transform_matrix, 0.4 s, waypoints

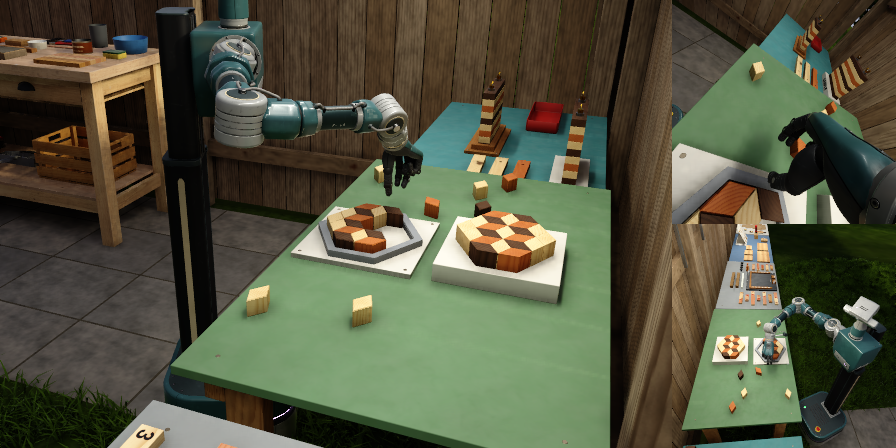R 451 -270 81, -2 0 -100, 50 86 -1, 49, tips 15 14 124, 24 79 126, 6 79 125, -10 41 61, -22 40 57. Base. Camera 298 -1747 650, 1 91 -41, 100 0 1
matrix: -0.864 0.502 -0.020 0.451 0.502 0.865 0.001 -0.270 0.018 -0.009 -1.000 0.081; gripper: 0.049; thumb: 0.015 0.014 0.124; index: 0.024 0.079 0.126; middle: 0.006 0.079 0.125; ring: -0.010 0.041 0.061; little: -0.022 0.040 0.057
base: 0.000 0.000 0.000

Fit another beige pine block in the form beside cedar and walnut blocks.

matrix: -0.554 0.832 -0.005 0.457 0.832 0.554 0.001 -0.111 0.003 -0.004 -1.000 0.079; ring: -0.010 0.039 0.065; little: -0.021 0.039 0.059
